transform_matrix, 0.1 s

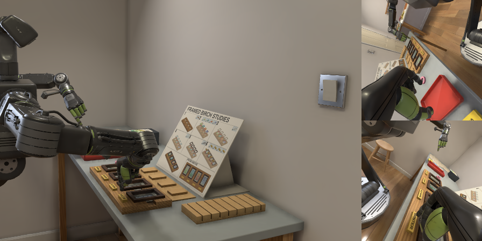R 326 -312 59, -3 21 -98, 1 98 21, 0, tips 21 44 80, 17 48 124, 6 44 74, -10 40 66, -22 38 60. L 315 335 165, 42 -4 -91, 9 100 0, 38, tips 15 -11 125, 15 -82 125, 6 -44 74, -10 -41 66, -21 -39 60. Base. Camera -1 -1382 461, 43 89 -16, 90 -44 3
right matrix: -1.000 0.006 -0.027 0.326 0.000 0.978 0.210 -0.312 0.028 0.210 -0.977 0.059; gripper: 0.000; thumb: 0.021 0.044 0.080; index: 0.017 0.048 0.124; middle: 0.006 0.044 0.074; ring: -0.010 0.040 0.066; little: -0.022 0.038 0.060
left matrix: -0.904 0.085 0.419 0.315 0.077 0.996 -0.036 0.335 -0.421 0.000 -0.907 0.165; gripper: 0.038; thumb: 0.015 -0.011 0.125; index: 0.015 -0.082 0.125; middle: 0.006 -0.044 0.074; ring: -0.010 -0.041 0.066; little: -0.021 -0.039 0.060
base: 0.000 0.000 0.000

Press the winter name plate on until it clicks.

right matrix: -1.000 0.005 -0.030 0.326 -0.001 0.979 0.206 -0.319 0.030 0.206 -0.978 0.059; thumb: 0.021 0.045 0.081; index: 0.017 0.048 0.125; middle: 0.006 0.043 0.074
left matrix: -0.904 0.085 0.419 0.315 0.077 0.996 -0.036 0.335 -0.420 -0.001 -0.907 0.164; thumb: 0.015 -0.011 0.124; index: 0.015 -0.083 0.125; middle: 0.006 -0.044 0.075
